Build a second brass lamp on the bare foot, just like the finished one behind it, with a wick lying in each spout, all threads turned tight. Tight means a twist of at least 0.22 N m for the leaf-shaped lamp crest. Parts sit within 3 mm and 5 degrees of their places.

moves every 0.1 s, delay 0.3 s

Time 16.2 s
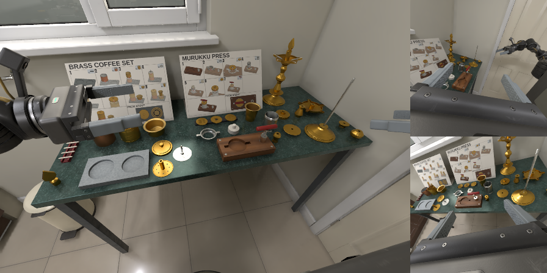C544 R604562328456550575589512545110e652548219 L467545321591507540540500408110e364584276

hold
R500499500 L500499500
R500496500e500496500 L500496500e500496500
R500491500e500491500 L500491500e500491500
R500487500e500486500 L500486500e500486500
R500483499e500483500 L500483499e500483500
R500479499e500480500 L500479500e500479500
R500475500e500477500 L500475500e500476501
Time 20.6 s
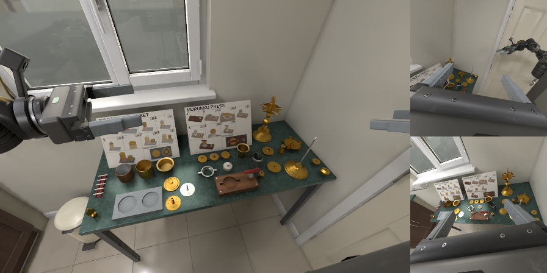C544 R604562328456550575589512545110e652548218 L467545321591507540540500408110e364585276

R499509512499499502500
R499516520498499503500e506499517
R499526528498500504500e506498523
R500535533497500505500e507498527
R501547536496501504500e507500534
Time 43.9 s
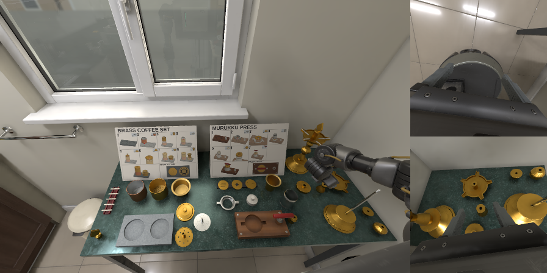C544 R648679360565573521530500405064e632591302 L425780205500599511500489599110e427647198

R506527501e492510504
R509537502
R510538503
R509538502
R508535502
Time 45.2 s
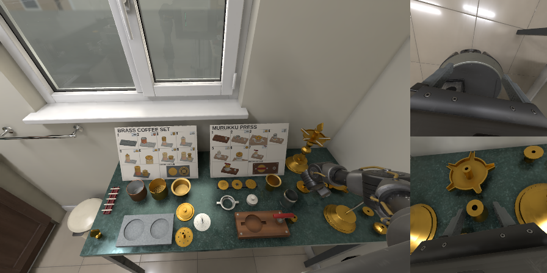C544 R654703361566573520530500405064e621604305 L425780205500599511500489599110e427647197

hold
R498488499
R495476498
R493465498
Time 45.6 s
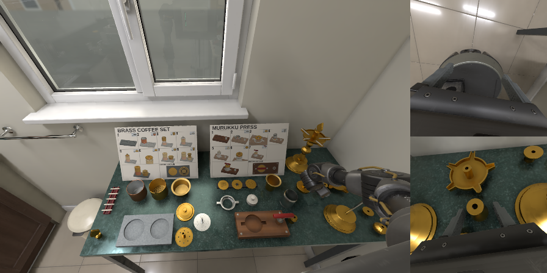C544 R654703361566572520530500405064e621604305 L425780205500599511500489599110e427647197

R492463497
R492463497
R492467498
R494473499
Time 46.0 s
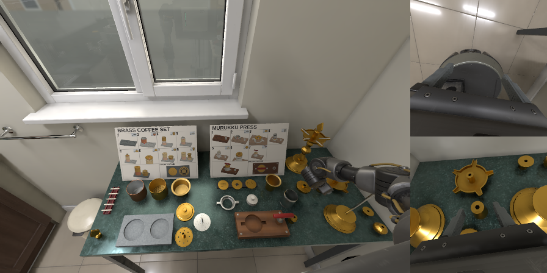C544 R652693361566572521530500405064e626599304 L425780205500599511500489599110e427647198

R496480499
R498487499
R498494499500500500500
R499498500
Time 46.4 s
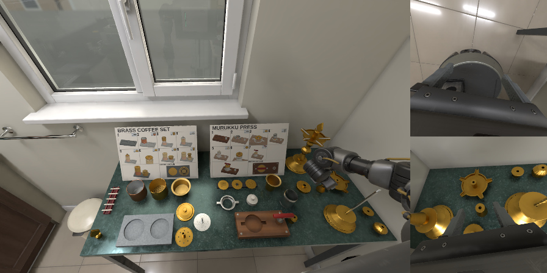C544 R649681360566572521530500405064e631593302 L425780205500599511500489599110e427647197

hold
hold
hold
R503513501
R507527502
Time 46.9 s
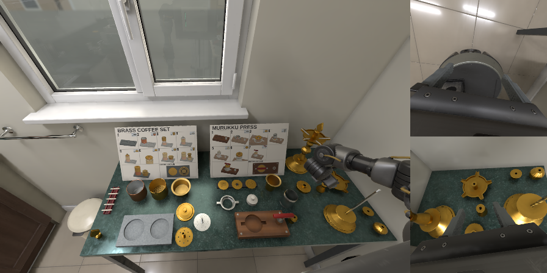C544 R648678360566572521530500405064e632591302 L425780205500599511500489599110e427647197

R510537502
R510538503500500501500e486515505
R509538503
R508534503
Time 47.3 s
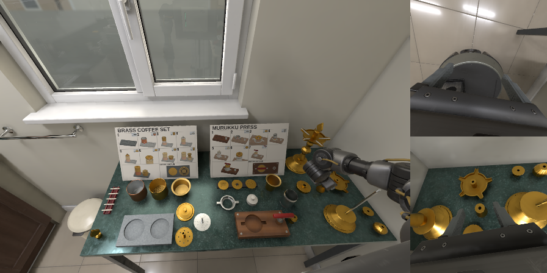C544 R650685360566572520530500404064e631594303 L425780205500599511500489599110e427647198

R505526501
R502517500
R501508500
R500503500
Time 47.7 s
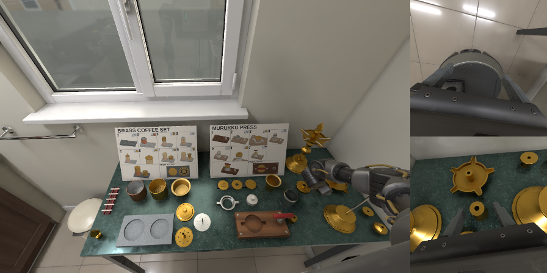C544 R654701361566573520529500404064e624601304 L425780205500599511500489599110e427648198

hold
hold
R497489499
R495477498
R493465498
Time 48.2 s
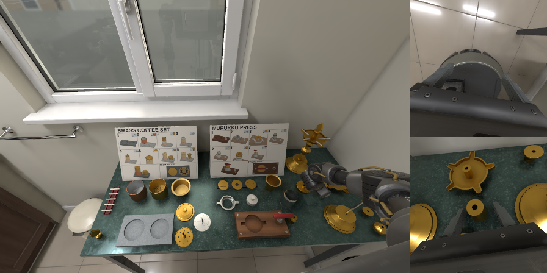C544 R654704361565573520530500405064e621604305 L425780205500599511500489599110e427648199

R492462497
R492463498
R492467498
R494473499
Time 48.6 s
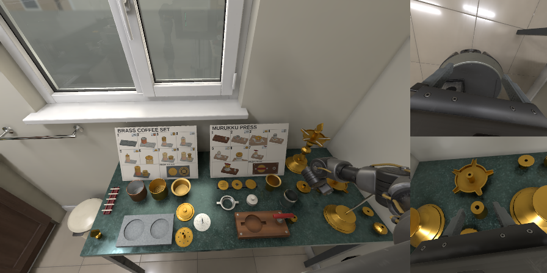C544 R652694361565573521530500405064e626599304 L425780205500599511500489599110e427648199

R496479499
R498487499
R498493500
hold
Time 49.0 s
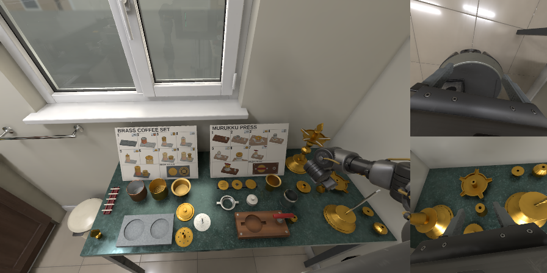C544 R649681360565573521530500405064e632593302 L425780205500599511500489599110e427648199

hold
hold
R504513500
R507527502
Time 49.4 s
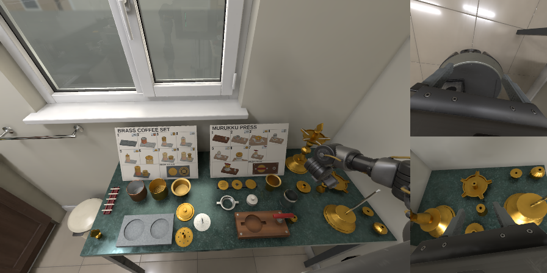C544 R648679360565573521530500405064e632591302 L425780205500599511500489599110e427648199

R510537502
R510539504
R509538503
R507534503
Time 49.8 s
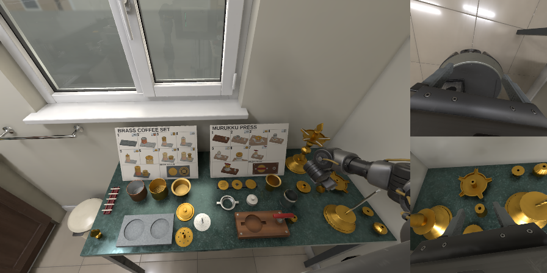C544 R651688361566573520529500404064e630595303 L425780205500599511500489599110e427648199

R505526501
R502518500
R500509500
hold
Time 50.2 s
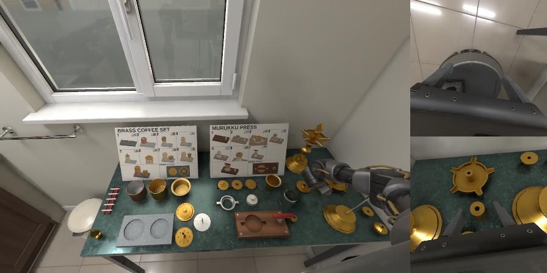C544 R654702362566573520529500404064e623603304 L425780205500599511500489599110e427648199

hold
hold
R498488499
R495476498
R493465498e518478498
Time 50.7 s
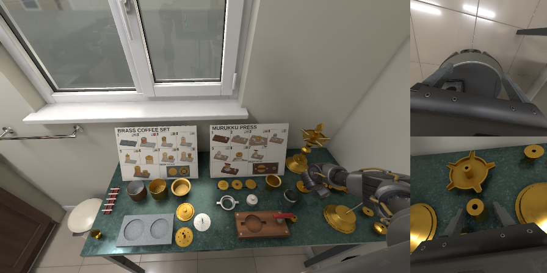C544 R654704362565573520530500405064e621605304 L425780205500599511500489599110e427648199

R491463497e516478499
R492463498
R493467498
R495473499
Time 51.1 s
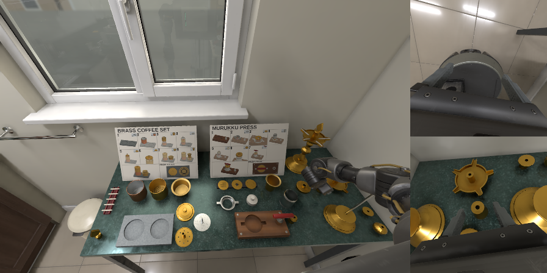C544 R651694361565573521530500405064e626600303 L425780205500599511500489599110e427648199

R496480499
R497487499
R498493499
R499497500
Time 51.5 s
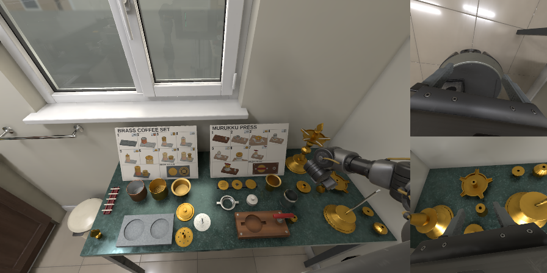C544 R649681360565573521530500405064e631593302 L425780205500599511500489599110e427648199

R500499500
hold
hold
R504513501
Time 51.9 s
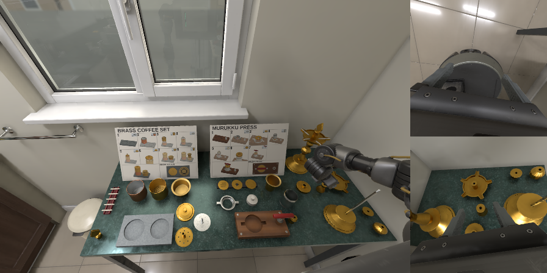C544 R648679360565573521530500405064e632591302 L425780205500599511500489599110e427648199

R507527502
R509537502
R510538503
R509538503
R508534502
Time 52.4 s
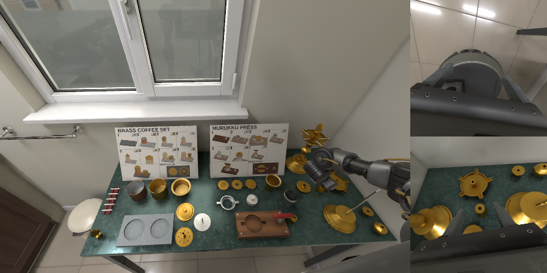C544 R650686360566573520529500404064e631593303 L425780205500599511500489599110e427648199

R504527501
R502517501
R500509500
hold
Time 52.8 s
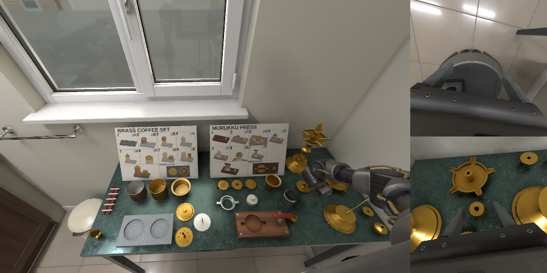C544 R654700361566573520529500404064e624602304 L425780205500599511500489599110e427647198

hold
hold
R500500500500500500460
R500500500500500500460
R500500500500500500460
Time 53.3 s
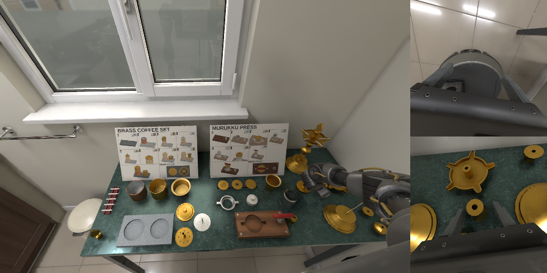C544 R654704361565573520530500405064e621605305 L425780205500599511500489599110e427648199

R500500500500500500460
R500500500500500500490
R500500500500500500490
R500498500500500500490
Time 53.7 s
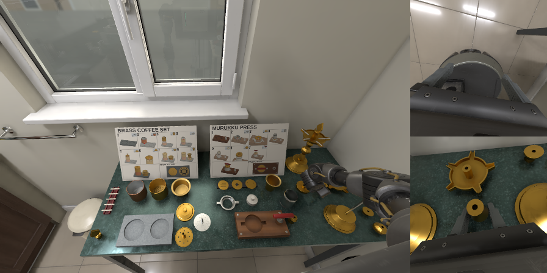C544 R654704361565573520530500405042e621605305 L425780205500599511500489599110e427648198

R498487499
R496475499
R495470499
R495472498
R496480499
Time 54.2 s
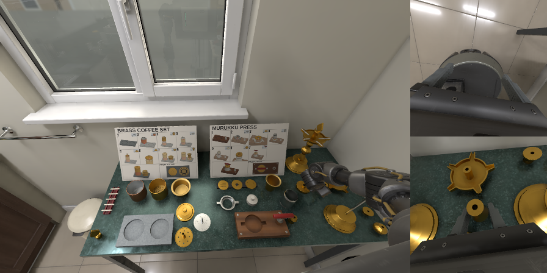C544 R653701361565573520530500405041e622604304 L425780205500599511500489599110e427647198

R498488500
hold
hold
hold
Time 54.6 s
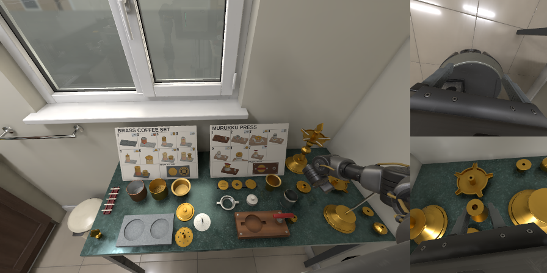C544 R652692361565573520530500405041e628598303 L425780205500599511500489599110e427648199

hold
hold
hold
R499498499
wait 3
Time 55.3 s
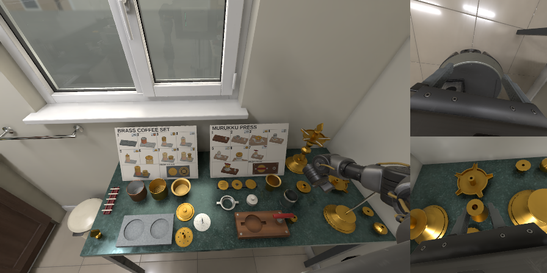C544 R652691361565573520530500405041e628597303 L425780205500599511500489599110e427647198

R500484500
R499467500
R500450501
R500442499e515471499
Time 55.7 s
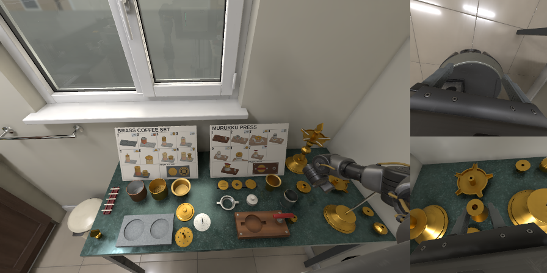C544 R651691360565573520530500405041e628597302 L425780205500599511500489599110e427647198

R500440500
R500446500
R500454501
R500462501e504476506
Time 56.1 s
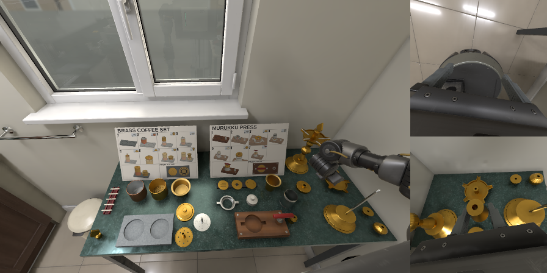C544 R651671361565573521530500405041e634588301 L425780205500599511500489599110e427647198

R499474500e501475509
R500482499e501478507
R500491499e500487504
hold
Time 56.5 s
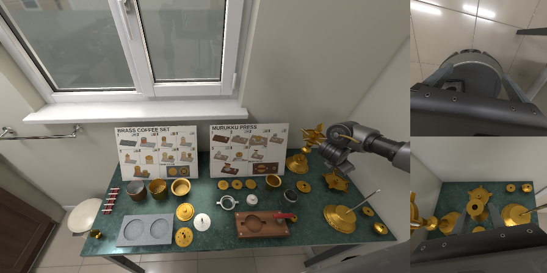C544 R651654361565573521530500405041e637579302 L425780205500599511500489599110e426647198

hold
hold
hold
hold
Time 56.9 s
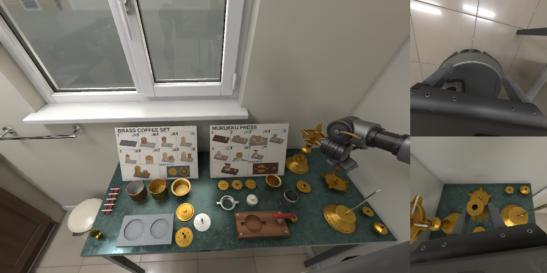C544 R652651361565573520530500404041e638573303 L425780205500599511500489599110e427648199

R499496500
R498493502500499501500
R498489503499499502500e501489502
R498486504499499503500e502484502
R498482504498498504500e502482501
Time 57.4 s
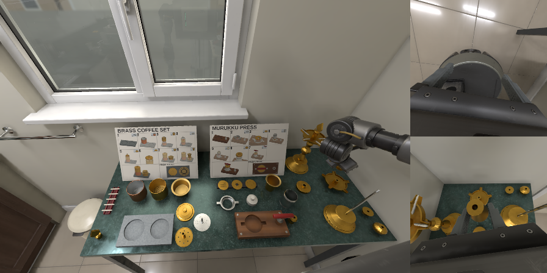C544 R651651361565573520530500405041e638573303 L425780205500599511500489599110e427648199

R497479504498498504500e503481500
R497477503498498505500e503479499
R497476501497498506500e505477497
R497476499497498507500e505477495
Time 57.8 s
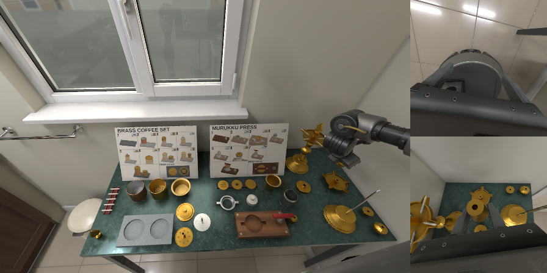C544 R651646362562576520532499405041e638568304 L425780205500599511500489599110e427647198

R497476497497499507500e505479495
R497477495497499507500e504480492
R496479494497498507500e505481491
R496482493497498508500e505482491
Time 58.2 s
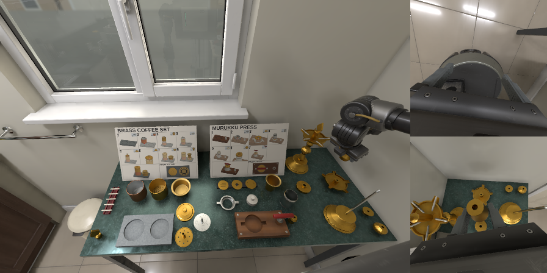C544 R650637363555582519535499406041e640559302 L425780205500599511500489599110e427647198

R495484492498499508500e505484490
R496486492498499507500e505488490
R496488492498499506500e504491492
R496491494498499505500e503494494
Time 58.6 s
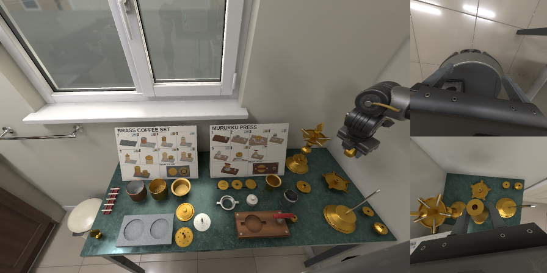C544 R648629361545588517537499407041e642551299 L425780205500599511500489599110e427647198

R496494496499499504500e502494495
R497496497
hold
hold
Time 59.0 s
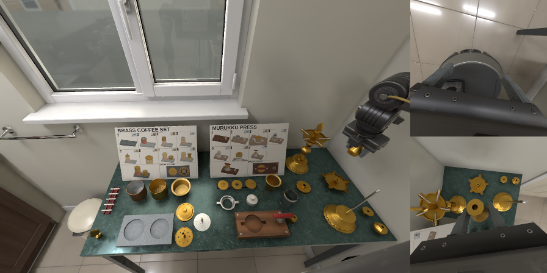C544 R647625358537592515538500408041e644547295 L425780205500599511500489599110e427647198

hold
hold
R515498495501499499500
R531498490502497497500
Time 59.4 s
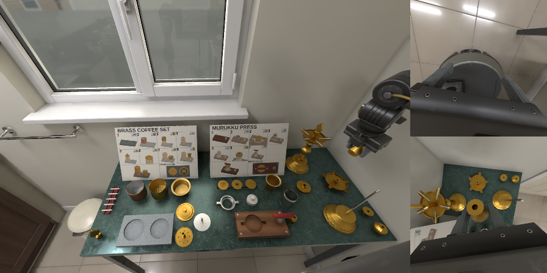C544 R646624357535593515539500408041e645546294 L425780205500599511500489599110e427647198

R549498483503495495500
R556498479504494493500
R546498471505492490500
R526497466506490488500e517530443
R500496472506491489500e510518457
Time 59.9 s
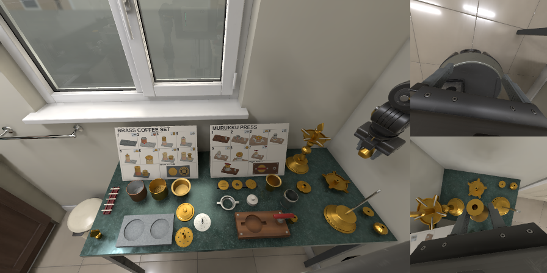C544 R658624354537591518542500409041e650550286 L425780205500599511500489599110e427647197

R482496481504495493500e504504479
R471497489503497496500e502491496
R470498490502497497500e501486501
R471503488502496497500e500486502
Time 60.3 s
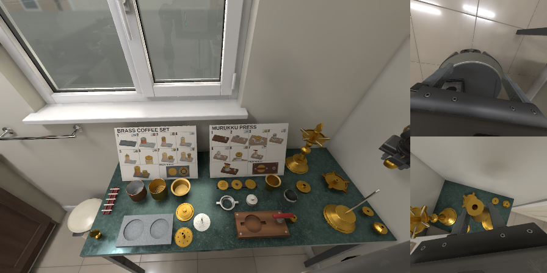C544 R668623342547582531554500416041e655561265 L425780205500599511500489599110e426648199

R473506484502496497500e500490502
R473508481503496496500e499492504
R476511480503496496500e499492504
R483518480503496496500e500494500
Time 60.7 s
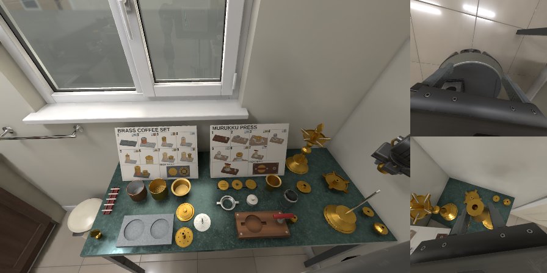C544 R659623337550579535557500418041e656557263 L425780205500599511500489599110e427647198

R490520482502496497500
R496517485502497498500
R499509490
R500503495500500499500
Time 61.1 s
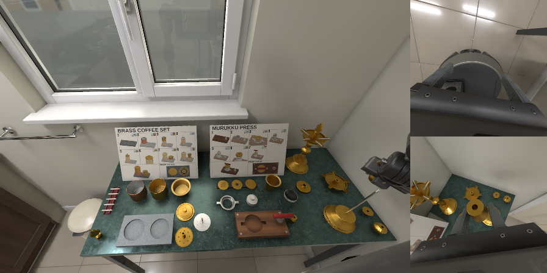C544 R650629330552575541562500421041e656554265 L425780205500599511500489599110e427648198

hold
R499499501
hold
hold
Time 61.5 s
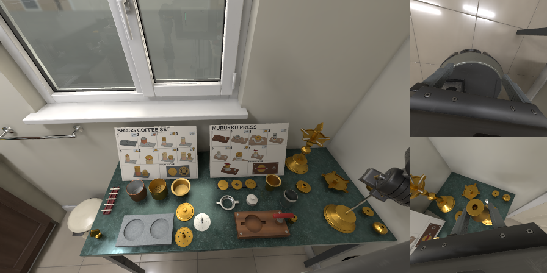C544 R648633326553573544564500423041e656553263 L425780205500599511500489599110e426647198

hold
hold
hold
R511500501
